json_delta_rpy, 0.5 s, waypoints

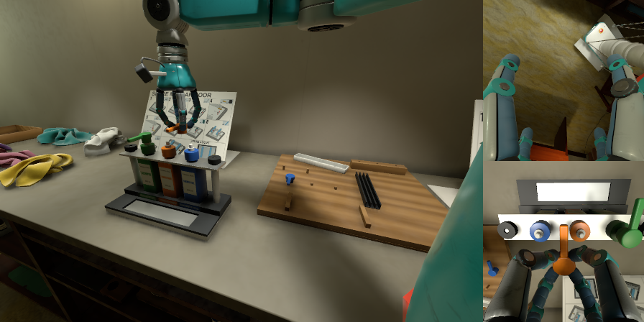R 555 -286 1013, 0 0 -100, 94 -35 0, 21, tips 0 -16 123, 17 0 123, 0 18 122, -17 0 123. L 347 300 1218, 0 0 -100, 0 -100 0, 126, tips 0 73 123, 73 0 123, 0 -73 123, -73 0 123. Base. Head -46 23. Camera 141 -66 1110, 64 -66 -39, -72 -70 0

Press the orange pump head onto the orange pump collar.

{"right": {"position": {"x": 18.3, "y": 20.8, "z": -7.0}, "rotation": {"roll": -0.4, "pitch": -0.1, "yaw": -0.8}, "grip": 0.05, "thumb": {"thumb_x": 0.0, "thumb_y": 20.0, "thumb_z": -12.0}, "index": {"index_x": -28.1, "index_y": 0.0, "index_z": -18.1}, "middle": {"middle_x": 0.0, "middle_y": -26.6, "middle_z": -17.0}, "ring": {"ring_x": 28.9, "ring_y": 0.0, "ring_z": -19.2}}, "left": {"position": {"x": 0.0, "y": -0.2, "z": 0.9}, "rotation": {"roll": 0.0, "pitch": 0.0, "yaw": 0.1}}, "head": {"pan": 0.2, "tilt": 0.0}}
